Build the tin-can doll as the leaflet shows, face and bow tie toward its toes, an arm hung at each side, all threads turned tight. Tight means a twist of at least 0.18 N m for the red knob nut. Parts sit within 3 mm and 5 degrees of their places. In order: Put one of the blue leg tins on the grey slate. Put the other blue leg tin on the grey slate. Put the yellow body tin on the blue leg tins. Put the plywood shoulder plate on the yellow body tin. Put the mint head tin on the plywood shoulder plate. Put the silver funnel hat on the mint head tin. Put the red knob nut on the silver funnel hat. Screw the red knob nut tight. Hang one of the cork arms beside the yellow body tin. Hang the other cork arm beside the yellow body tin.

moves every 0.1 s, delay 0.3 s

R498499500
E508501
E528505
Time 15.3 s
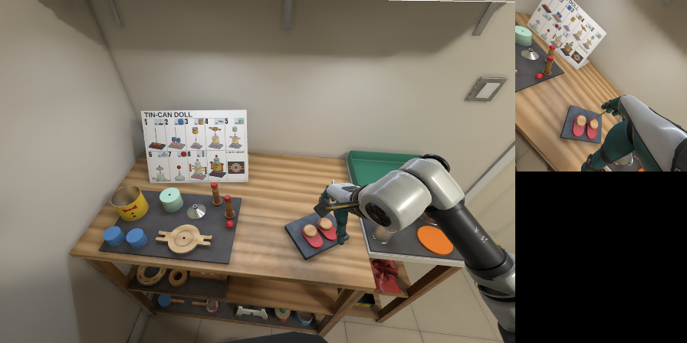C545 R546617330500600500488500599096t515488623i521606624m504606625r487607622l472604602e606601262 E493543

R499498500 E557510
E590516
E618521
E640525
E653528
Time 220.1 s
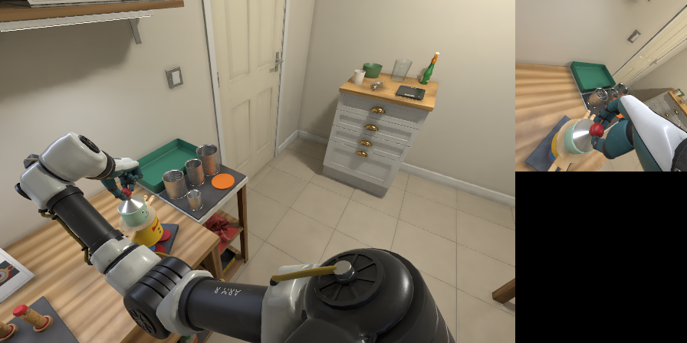C540 R410611363501600500495500600019t515529624i524564626m506562625r490540563l479539557e462601290 E449539

R500500498500532500500t505529489i497483494m499487494r500500497l500500498
R500501498500537500500t507532487i496482493m499485493l500500498
R501501498499540500500t510531487i496483494r500501497l500501498
R501500498499540500500t511531487l500501498
R501500498499537499500t512531487r500501498
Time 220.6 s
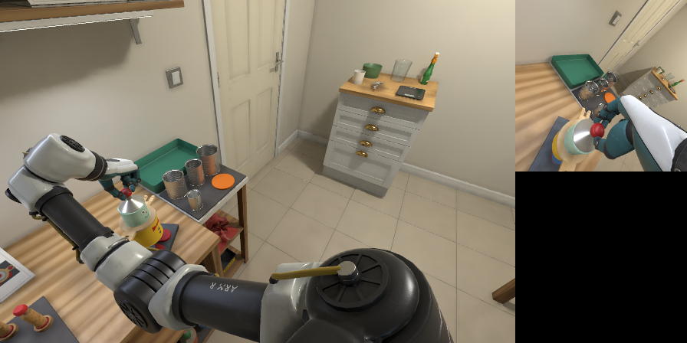C540 R410611363500600500534500594018t510530624i525562625m507563625r490540559l479539554e458594292 E449539

R501500498500531499500
R502500498500519500500t514532487m498484493r500501499l500501499
R502500498500508500500
Rt516532487i497483494r499501499l500501499
hold
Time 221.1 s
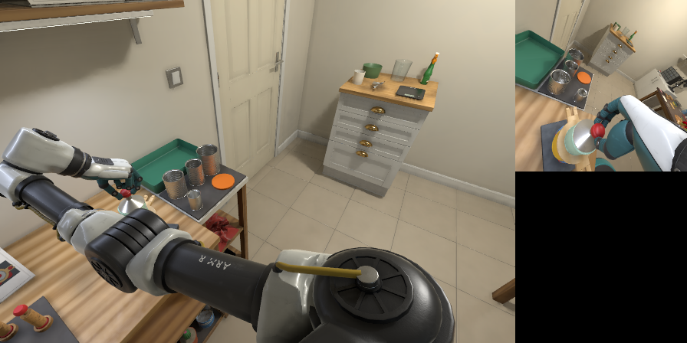C540 R410611363500600500578500563018t508530623i524562625m507563625r490541557l478541552e453576298 E449539

hold
R501499498500500500500t508517495i498491497m501492497r500501500
R501498499500498500500t499500500i499500500m500501500r501500500
R501497499500495500500t498498500i499502500m500504501
R500498499500491500500t499496500i499504500m500505500
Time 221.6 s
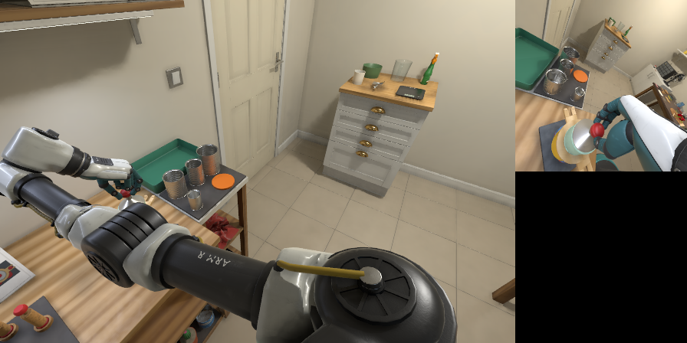C540 R410611363500600500579500562017t510530624i525563626m505562625r490542556l478542551e453575299 E449539

R500498498500483500500t501493500i500508500m500509500r500499502l500499502
R501498498500475500500t504493500i499507499m501506500r500497503l500499503
R501498498500468500500t505496500r499499506l501497504
R501498498500465500500t504500500i500501500m501500500l501499505
R501498498500466500500r500500504
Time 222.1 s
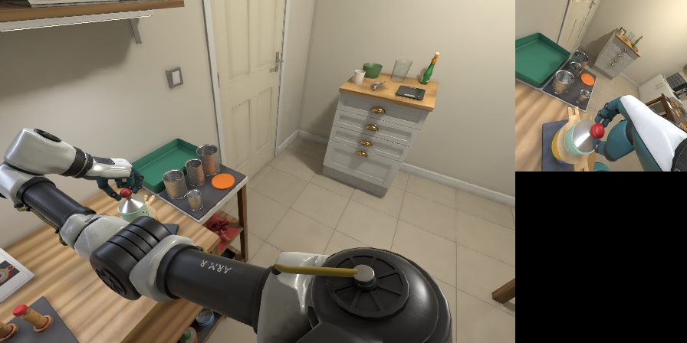C540 R410611363500600500562500578033t510522624i524570626m505571625r491541558l478541552e455585295 E449539

R501498499501470500500t502501500i500499500r500500502l500500502
R500498499501482500500r500500502l500500502
Rr500500502
R500498498500499500500r500500502l500500502
Rr500500502
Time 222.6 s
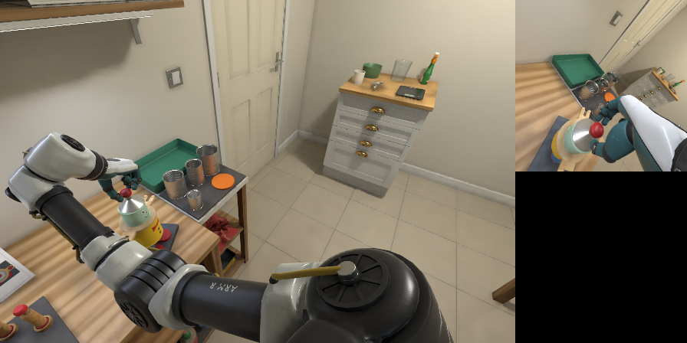C540 R410611363500600500515500599034t515522624i524571625m506571625r490540563l478539557e460598291 E449539

hold
Rt500504500i500496500m500495500
hold
Ri500496500m500495500
Rt500503500i500496500m500495500
Rt500503500i500501500m500495500
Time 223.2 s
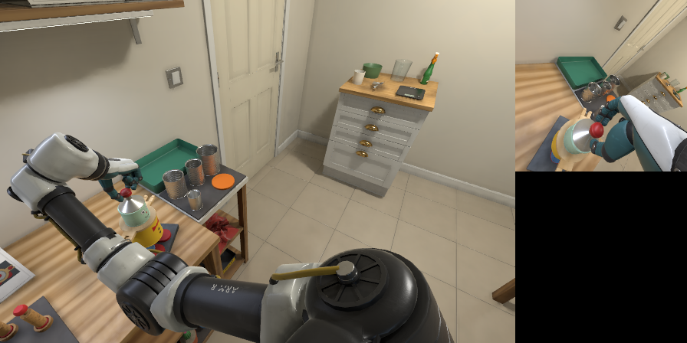C540 R410611363500600500514500599028t515525624i524568625m506567625r490540566l478539559e460598290 E449539

Rt500503500i500501500m500499500
Rt500505499i500497499m500497498
Rt501517495i499490498m500492496r500500497l501500498
R500499499t501518495m500490496
Rt502519494i498490497m500490496r500500497l501501497
R500499499t502520493i498490497m500489496r500500497
R500501499t502522493i498488497m500488496r500500497l501500498
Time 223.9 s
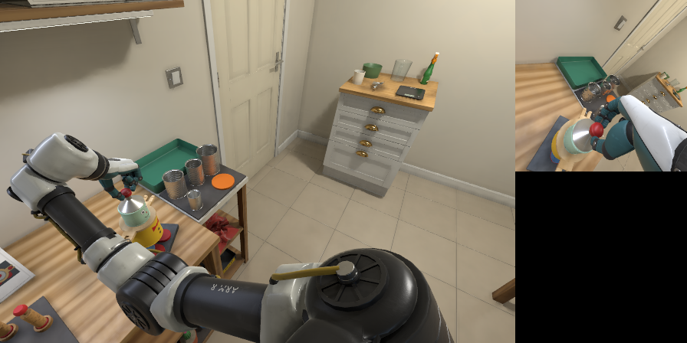C540 R410611363500600500515500599021t515528624i524566625m506564625r490540565l479539558e460598290 E449539

R500501498500507500500t502523493r500500497l500500498
R500501498500519500500t502524492m499488495r500500497l500500498
R500501498500531500500t502528490i498487496m499486494l500500498
R500501498500539500500t505530488i498485495m499484493r500501497l500501498
R501501498499541499500l500501498
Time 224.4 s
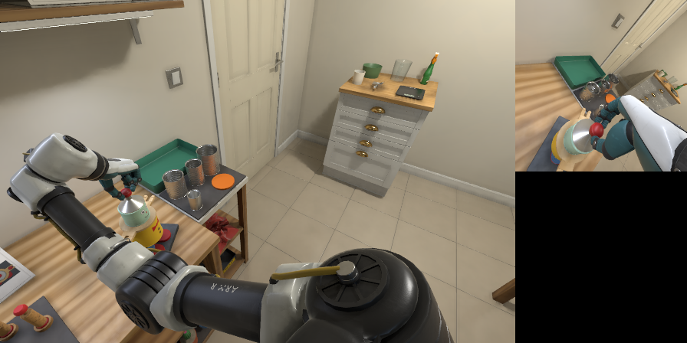C540 R410611363500600500525500597020t514529624i524564625m506563625r490540560l479540554e459596291 E449539

R500501499499538500500t510529489l500501498
R500500499500528500500t512528489r500501499
R501500499500515500500
Rt517528489m499485493r499501499l500501499
hold
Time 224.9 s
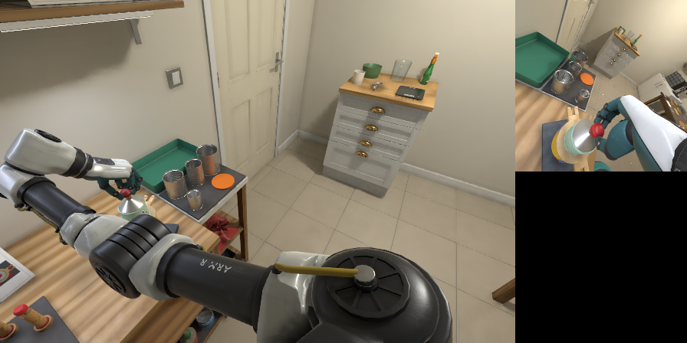C540 R410611363500600500576500565016t506531622i525562625m506562625r490541557l478541552e453577298 E449539

Rt519528489r499501499
Rt513522493i497490496m499488495
R500500499t505508499i499496499m500496499
Rt499499500i500501500m500502500r500499500
Rt499497500i500503500m501504500
Rt500495500i500505500m500506500
Rt505490501i500510500m500511500r500500502l500500503
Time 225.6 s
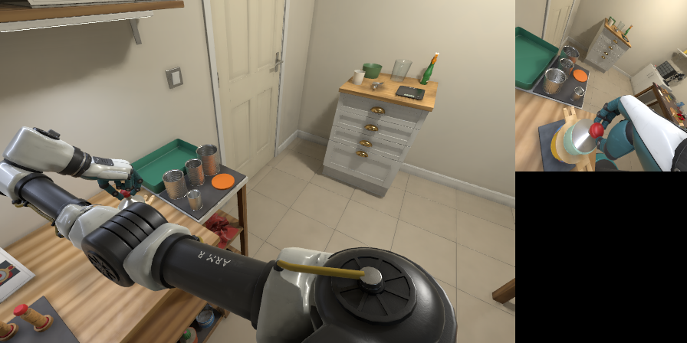C540 R410611363500600500579500561017t506531623i525563625m506562625r490542556l478542551e453575299 E449539

Rt509490501i499508500m500509500r500499506l500499504
Rt507494501m500505500r500499505l501497506
Rt505498501l501498503
Rr500501504
R500496498l500500502
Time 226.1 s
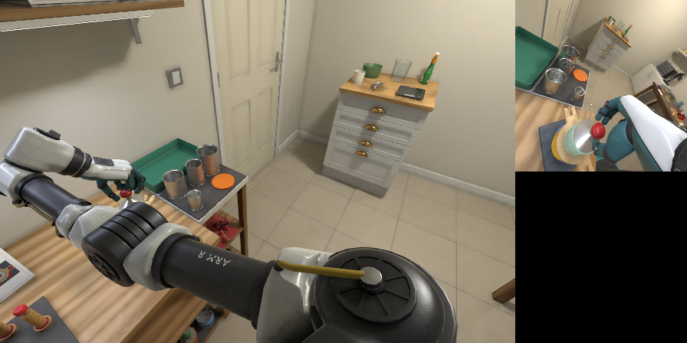C540 R410612363500600500579500561039t513520624i524573625m506574625r490540561l478541555e453575299 E449539

R500487498
R500478498r500500502
R501473498l500500502
R501476498r500499501
R501484499l501500501
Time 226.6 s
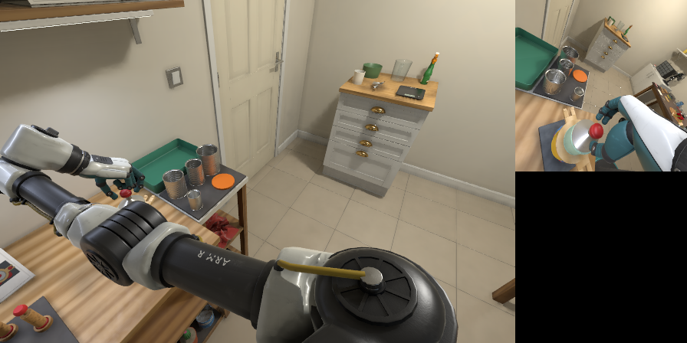C540 R410608363500600500579500561039t515520625i524573625m506573625r490541565l478540558e453573299 E449539

hold
hold
R500498498
hold
R498497499500496501500t500501500i500499500
R493495501498489502500
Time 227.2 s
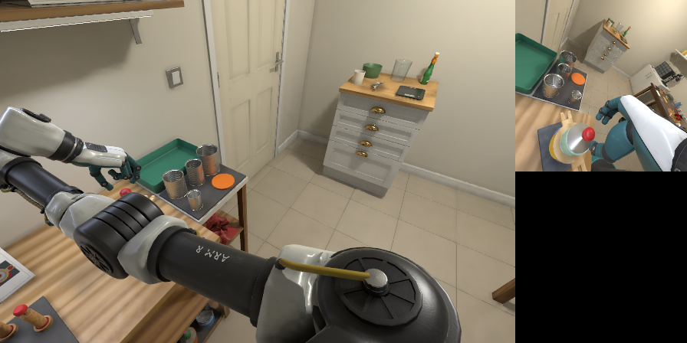C540 R410602363500600500579500561039t515520625i524573625m506573625r490540566l479540559e452570299 E449539

R486493504496478503500
R479492505494466504500
R477497503491457504500
R477504497489453502500
R480514491487452500500
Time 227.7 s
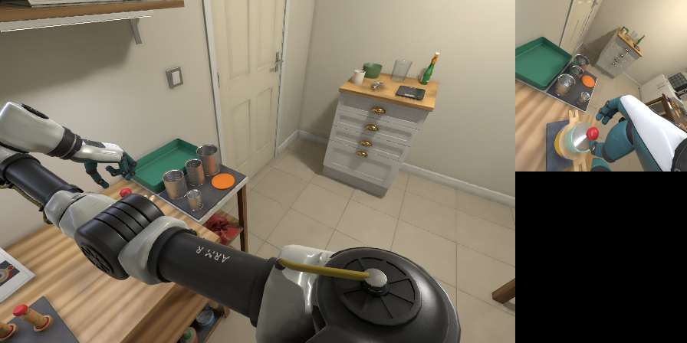C540 R405600365497600494559507581037t515521625i524572625m506573625r490540566l479540559e452572299 E449539

R483522483485452499500
R487526479485455499500
R491524477487460499500
R495518481491469500500
R498513485494478501500
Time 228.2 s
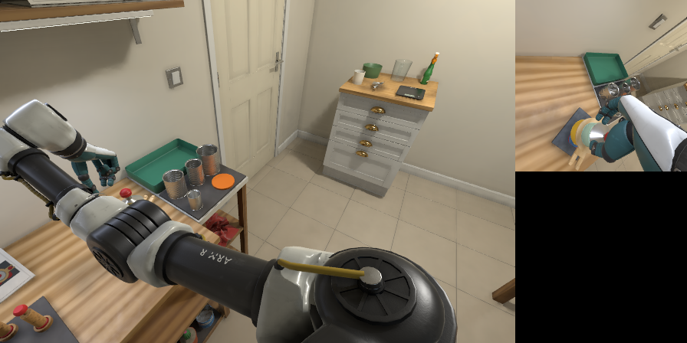C540 R396608359512595472483530594037t515521625i524572625m506573625r490540566l479540559e454576300 E449539

R500507491497487502500
R500502495498494501500
hold
hold
R501498499
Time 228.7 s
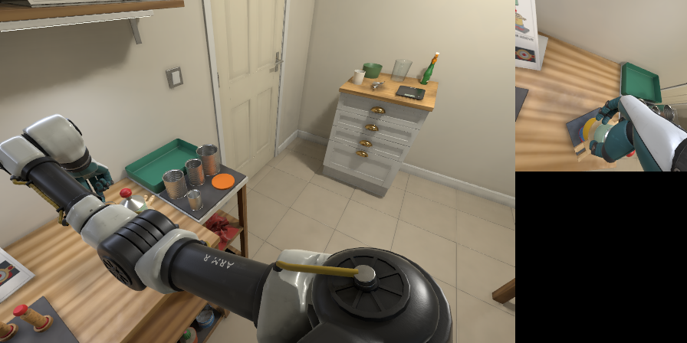C540 R395615353521592468452538579037t515521625i524572625m506573625r490540566l479540559e456581300 E449539

B500500501
B500500510
B500500526
B500500543
B500500555
B500500562
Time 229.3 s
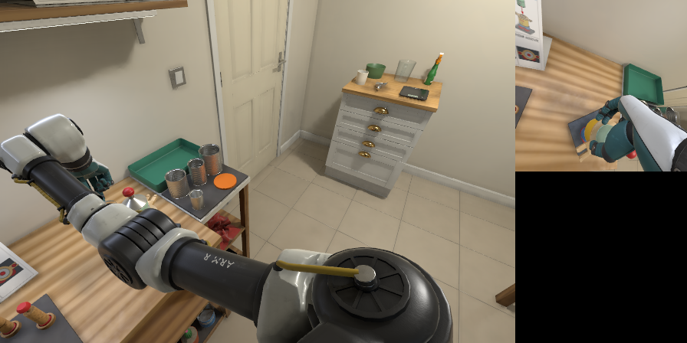C540 R394614353521592468452538579037t515521625i524572625m506573625r490540566l479540559e455580300 E449539

B500500563
B500500557
B500500547
B500500530
B500500512
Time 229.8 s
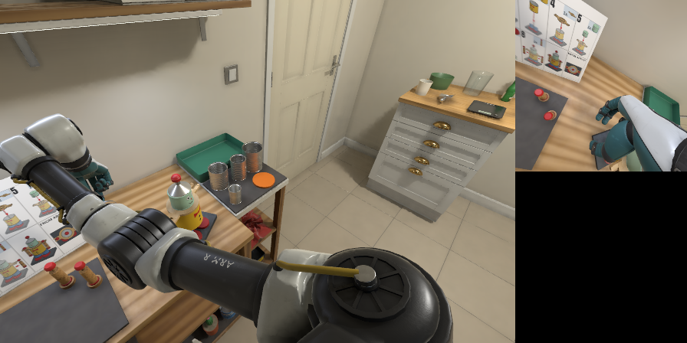C540 R395614353521592468452539579037t515521625i524572625m506573625r490540566l479540559e456580300 E449539

hold
hold
hold
hold
R500499498500499500500
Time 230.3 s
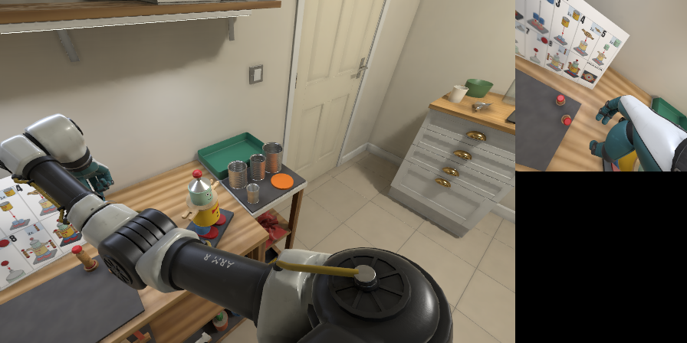C540 R395614353521592468452538579037t515521625i524572625m506573625r490540566l479540559e456581300 E449539

R499502496499493501500
R498507494498485503500
R497513490498473506500
R496518487498463509500
R495522484499457512500
R495523484500455515500
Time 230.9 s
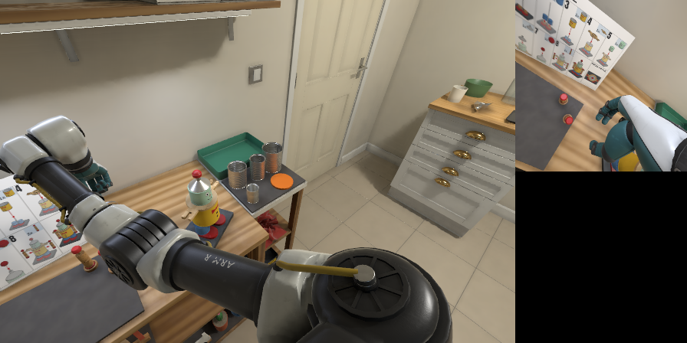C540 R394617352523592469440538570037t515521625i524572625m506573625r490540566l479540559e457583300 E449539

R495524483502455517500
R495522484504457520500
R496520485506463520500
R497517487506469518500
R498512490505478514500
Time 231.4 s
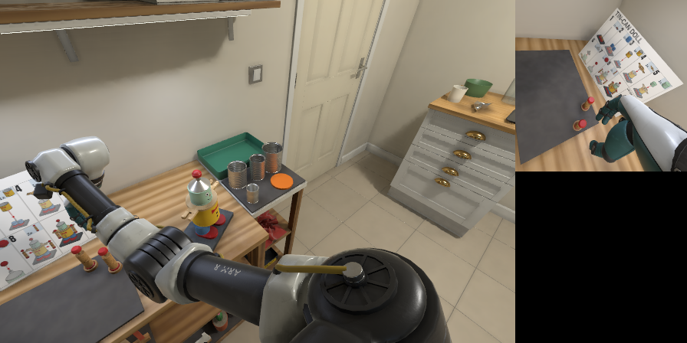C540 R391629346518598487402519508037t515521625i524572625m506573625r490540566l479540559e463596300 E449539

R498507493503486510500
R499502496501493506500
R500500497
R501499498500500500500
hold
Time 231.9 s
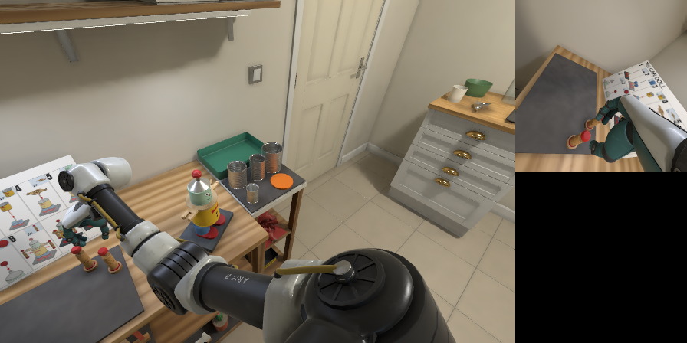C540 R388636342496600499406495467037t515521625i524572625m506573625r490540566l479540559e468603299 E449539

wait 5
R500498499
R499498499
hold
hold
hold
